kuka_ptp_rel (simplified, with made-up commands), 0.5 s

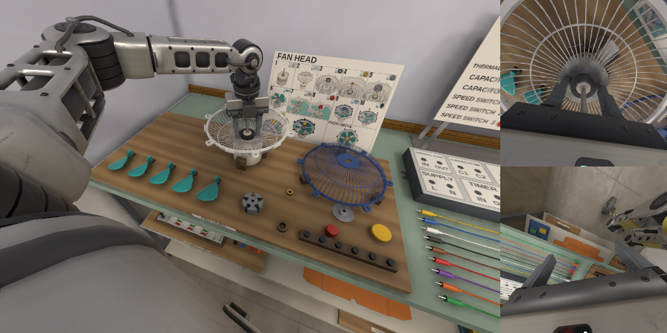R joints 77 111 -50 140 -66 103 -15, 206 -365 258, 0 0 -100, -76 65 0, 110. L joints 96 51 -103 85 -85 82 75, 502 300 128, 0 0 -100, 67 -74 0, 55. Torso joints 425. Base. Head 32 47. Camera 108 42 478, 58 36 -73, 53 -85 0

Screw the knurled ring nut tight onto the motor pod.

R: PTP_REL {A1 0.05, A2 -0.11, A3 0.19, A4 -0.12, A5 0.15, A6 0.22, A7 0.05}
L: PTP_REL {A1 1.80, A2 -0.43, A3 -2.56, A4 -0.05, A5 1.19, A6 -0.94, A7 52.07}
L: GRIP(15.1)
SET_torso({t1 -1.0})
